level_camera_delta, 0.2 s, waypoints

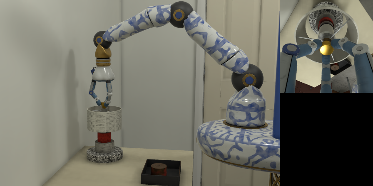R -146 255 1435, 0 100 0, 100 0 6, 22, tips 0 -18 146, 16 9 146, -18 9 146. Base. Camera 489, 0 15 99, 100 0 0

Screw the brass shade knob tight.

R500500500501514500507t500497500i504501501m497502500 B500500500
